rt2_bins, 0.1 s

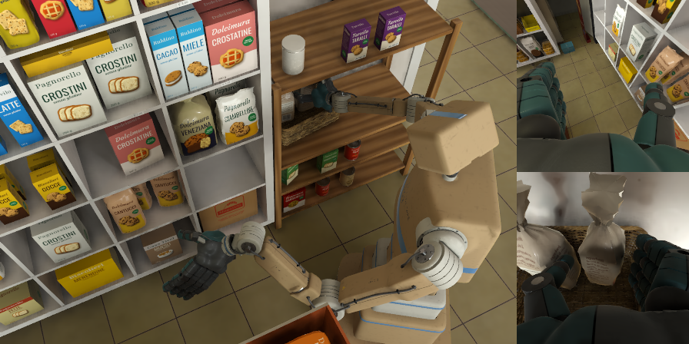R 484 -789 180, 57 -66 -48, -76 -65 -1, 111, tips 0 -69 181, 43 68 184, 14 68 184, -14 68 184, -43 68 184. L 772 260 481, 82 15 -56, 18 -98 0, 156, tips 0 97 180, 43 -93 183, 14 -93 183, -14 -93 183, -43 -93 183. Camera 379 852 1925, 12 -55 -83, -99 -17 -4

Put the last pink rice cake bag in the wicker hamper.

0 123 139 134 129 129 129 31 128 126 128 128 128 128 128 128 128 128 128 128 128 128 128 128 128 128 128 128 128 0 128 128 128 128 128 128 128 128 128 128 128 128 128 128 128
